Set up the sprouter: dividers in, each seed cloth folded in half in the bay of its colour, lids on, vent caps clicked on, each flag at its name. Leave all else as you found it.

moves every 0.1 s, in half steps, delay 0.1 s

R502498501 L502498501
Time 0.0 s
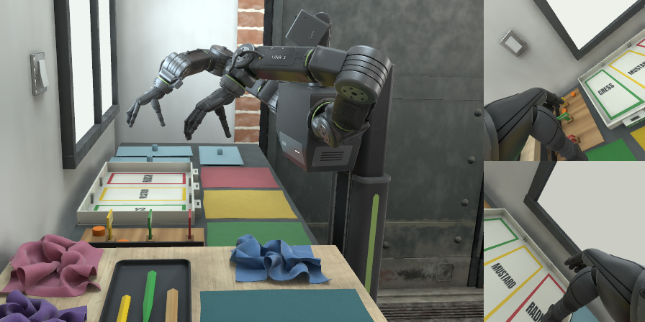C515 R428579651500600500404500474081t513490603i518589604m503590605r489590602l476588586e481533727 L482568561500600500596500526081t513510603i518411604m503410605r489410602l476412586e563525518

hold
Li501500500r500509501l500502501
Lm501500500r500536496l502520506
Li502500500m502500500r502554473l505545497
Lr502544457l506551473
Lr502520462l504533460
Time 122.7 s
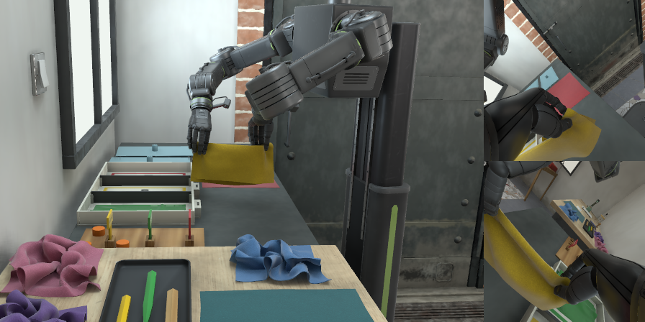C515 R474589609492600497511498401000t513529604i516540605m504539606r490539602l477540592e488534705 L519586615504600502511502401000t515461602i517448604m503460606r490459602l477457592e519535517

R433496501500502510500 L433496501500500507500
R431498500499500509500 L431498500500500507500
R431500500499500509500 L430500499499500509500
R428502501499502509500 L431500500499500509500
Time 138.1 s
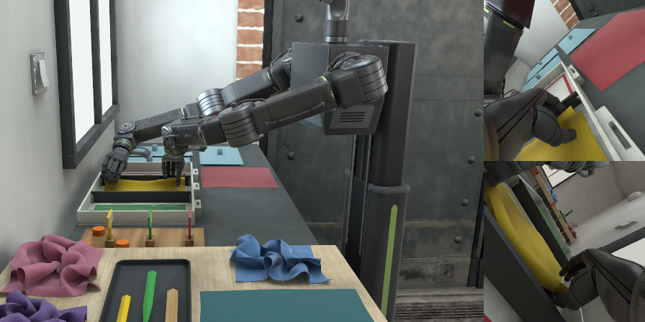C515 R407621629475587457519461410028t513519604i518560606m503559605r490560602l477562592e480567677 L454621639499600502522502403021t512477605i517445605m503444605r489444602l477442592e503560559

R510470517 L505470503
R510468517504500501500 L505468503
R512462518506502499500e508484545 L508464503
R516458519510502500500 L510458503
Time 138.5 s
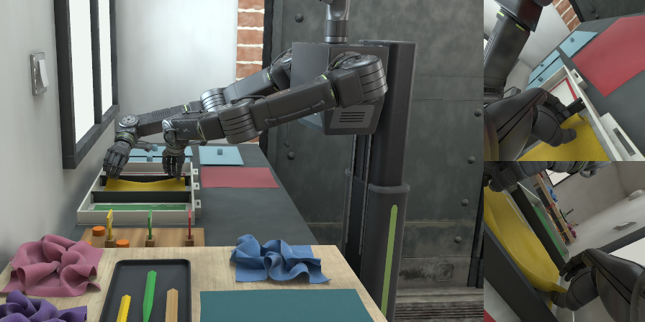C515 R408616632474588460518463409028t513519604i518560606m503559605r490560602l477562592e482567684 L454616640499600502522502403021t512477605i517445605m503444605r489444602l477442592e502557558

R522450521514504498500 L518452503
R528444520518506498500 L522446503
R530444516518506498500 L526446501
R530450514517506497500 L524450500e492470487
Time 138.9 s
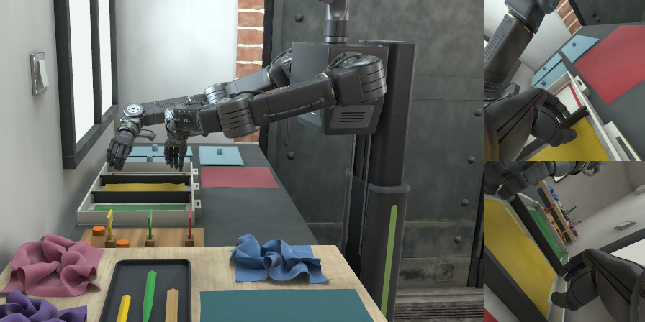C515 R410609636474591467516470406028t513519604i518560606m503559605r490560602l477562592e484563695 L456609641499600502523502403021t512477605i517445605m503444605r489444602l477442592e501554556

R525460510514504498500 L520462499e494470488
R517472507510502497500 L514472500e495482497
R509482504 L510484500e498492499
hold
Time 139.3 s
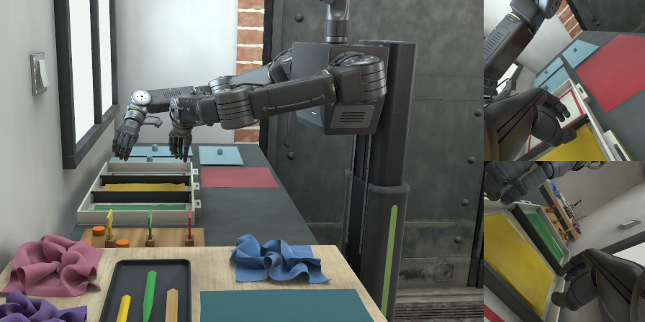C515 R414602639474594476513479403028t513519604i518560606m503559605r490560602l477562592e486558702 L459602641499600502523502403021t512477605i517445605m503444605r489444602l477442592e500549553

hold
hold
hold
B499494500
B498483500
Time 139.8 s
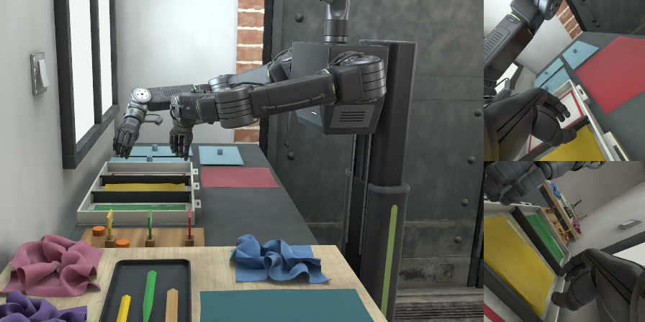C515 R414601639475594477513479403028t513519604i518560606m503559605r490560602l477562592e486557703 L460601641499600502522502403021t512477605i517445605m503444605r489444602l477442592e500548553

B497470501
B496459501
R501500508500500500500 B495451500
R502500504 B494446500
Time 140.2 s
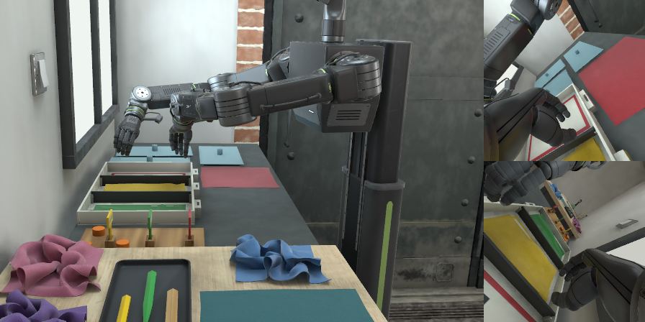C515 R413601649475594477513480403028t513519604i518560606m503559605r490560602l477562592e485557714 L458601651499600502523502403021t512477605i517445605m503444605r489444602l477442592e498548564

B494444501
L502498497 B495445501
B495450500
B496457500
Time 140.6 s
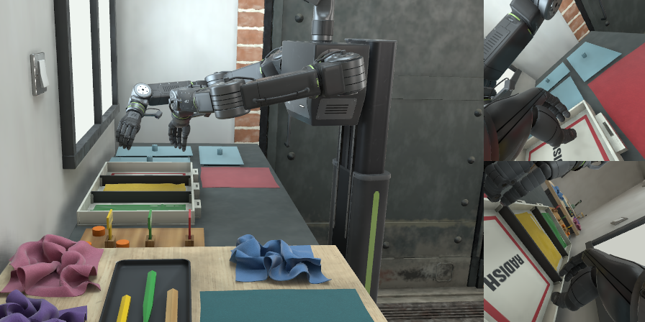C515 R409601672475594477513480403028t513519604i518560606m503559605r490560602l477562592e481557736 L454601675499600502523502403021t512477605i517445605m503444605r489444602l477442592e495548586

B497467500
B498478500
hold
hold
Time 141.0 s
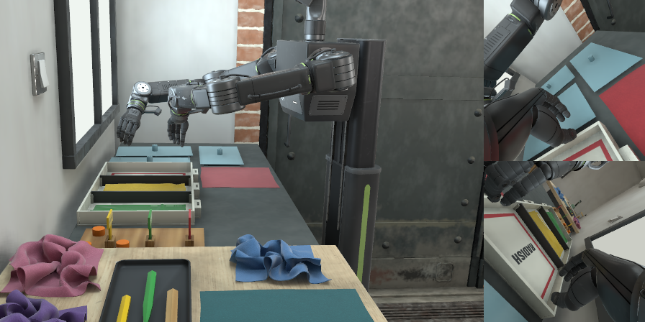C515 R406601687475594477513479403028t513519604i518560606m503559605r490560602l477562592e478557750 L452601689499600502523502403021t512477605i517445605m503444605r489444602l477442592e492548600

hold
R503494500 L503494500 B500499500
R502484504e500486497 L502484504e500486507
R501468506e498468496 L503468507e499470504
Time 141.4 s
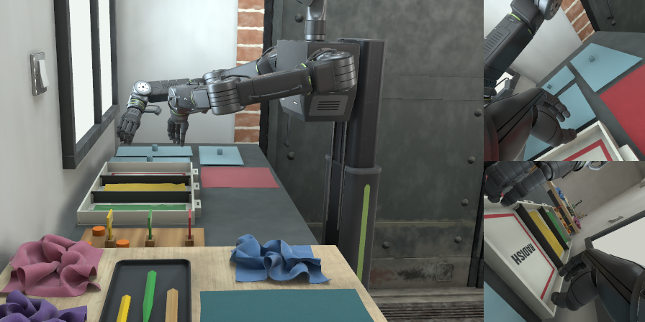C515 R407601686475594477513480403028t513519604i518560606m503559605r490560602l477562592e478557751 L452601688499600502523502403021t512477605i517445605m503444605r489444602l477442592e492548601

R503448500e498454496 L504448501e499454502
R503436495e497448498 L506436495e500446500
R505436496e497448498 L503438495e499446502
R503444500e498450496 L502444497e499450504
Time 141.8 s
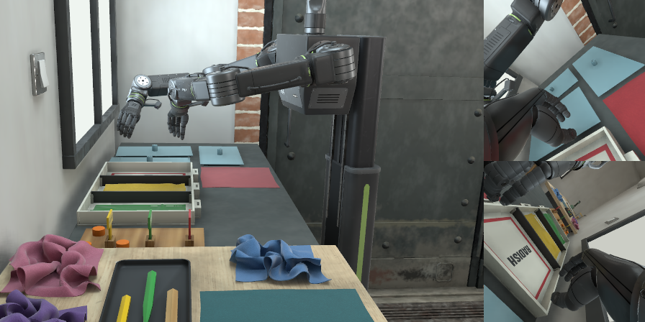C515 R406594687475594477513480403028t513519604i518560606m503559605r490560602l477562592e478551752 L452594690499600502523502403021t512477605i517445605m503444605r489444602l477442592e492542601

R503446500e498450496 L502448501e499450504
R503450500e496452495 L503450500e500452503
R504450498e498452496 L503450500e500454503
R504450498e498452496 L504452498e500454503
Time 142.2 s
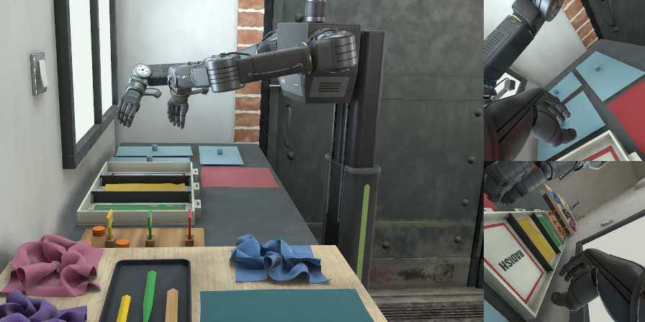C515 R406585687475594477513480403028t513519604i518560606m503559605r490560602l477562592e478542752 L451585690499600502523502403021t512477605i517445605m503444605r489444602l477442592e492533601

R504452498e497454493 L504454498e500456503
R503462500e499456492 L504464498e502460504
R503478500 L503478500
hold
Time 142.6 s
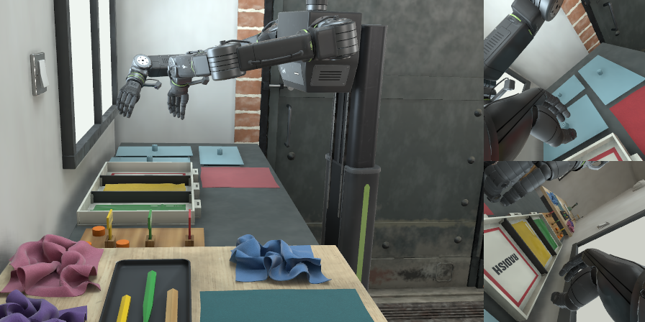C515 R406577687475594477513480403028t513519604i518560606m503559605r490560602l477562592e478534752 L452577690499600502523502403021t512477605i517445605m503444605r489444602l477442592e492525601

hold
L502496497
hold
hold
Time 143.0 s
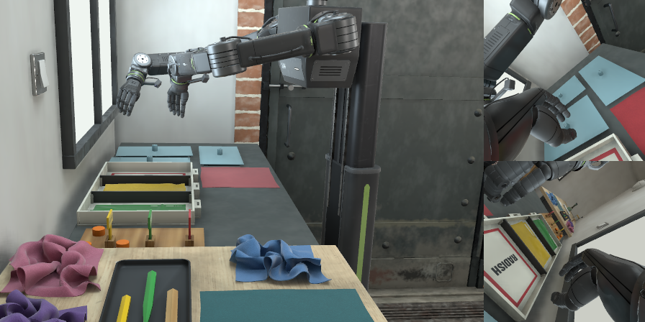C515 R406576687475594477513480403028t513519604i518560606m503559605r490560602l477562592e478532751 L452576690499600502523502403021t512477605i517445605m503444605r489444602l477442592e492523602

L504498498t500499500m500501500
R512498496t500494500i500505500m500506500r500505500l500505500 L511500498t500505500i500494500m500495500r500495500l500495500
R521502495503500500500t500489500i500511500m500512500r500511500l500511500 L521502498t500511500i500489500m500490500r500490500l500489500
R536506494505502496500t500484500i500516500m500516500r500514500l500512500 L534506497500502500500t500516500i500484500m500485500r500489500l500484500
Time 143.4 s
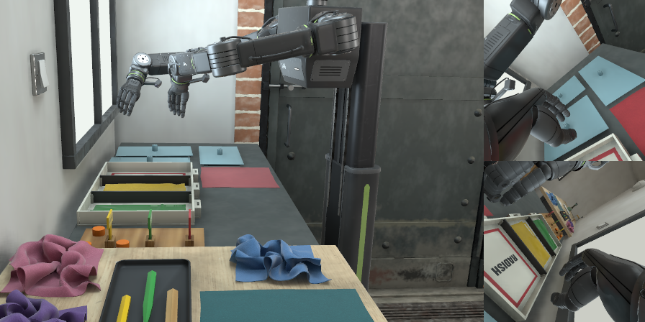C515 R407576687475594477513480403034t513516604i518563606m503562605r490563602l477565592e478532752 L452576689499600502523502403025t512479605i517442605m503442606r489442602l477440592e492523601

R549508493508502496500t500483500i500517500m500517500r500516500l500513498 L550510496t500518500i500483500m500483500r500484500l500486499
R565512492509502494500i500511499r500512500 L565514495500504500500t500516500i500484500m500484500r500484500l500489497
R580516491512502494500l500506498 L581518493500504500500r500487499l500492497
R594522488513504492500 L595522494500506500500r500493499
